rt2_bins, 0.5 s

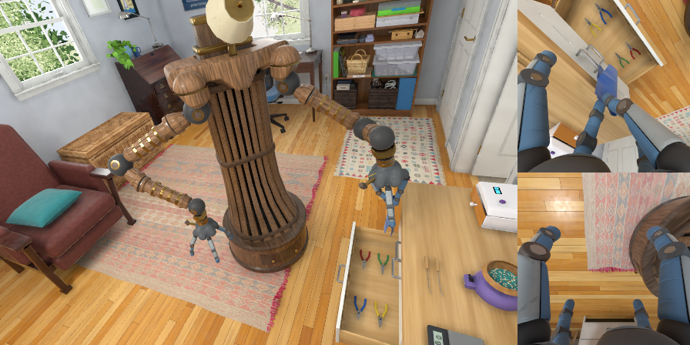R 291 -400 517, 0 0 -100, 0 100 0, 195, tips 0 -110 179, 109 0 179, 0 109 179, -109 0 179. L 774 296 861, 16 17 -97, -68 -69 -23, 0, tips 0 9 182, 116 0 177, 0 -8 183, -116 0 177. Camera 1330 -375 1632, -78 23 -58, 39 91 -16

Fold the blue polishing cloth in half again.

0 128 128 128 128 128 128 0 128 128 128 128 128 128 128 128 128 128 128 128 134 157 155 115 141 127 255 128 128 128 128 128 128 128 128 128 128 128 128
